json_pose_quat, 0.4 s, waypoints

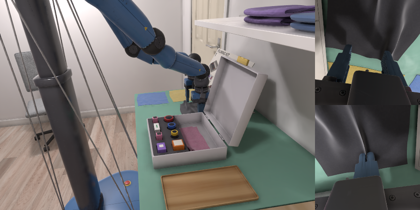R 531 31 13, 0 0 -100, 100 -6 0, 2. L 532 176 35, 0 0 -100, -100 0 0, 56. Base. Camera 228 -870 517, 8 90 -43, 99 -12 -6
{"right": {"position": [0.531, 0.031, 0.013], "rotation": [0.002, 0.727, 0.686, -0.001], "gripper": 0.002}, "left": {"position": [0.532, 0.176, 0.035], "rotation": [0.000, -0.706, 0.708, 0.002], "gripper": 0.056}, "base": [0.000, 0.000, 0.000]}

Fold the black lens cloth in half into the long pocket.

{"right": {"position": [0.531, 0.031, 0.012], "rotation": [0.001, 0.727, 0.687, -0.002], "gripper": 0.000}, "left": {"position": [0.532, 0.174, 0.030], "rotation": [0.001, -0.707, 0.707, 0.001], "gripper": 0.050}}
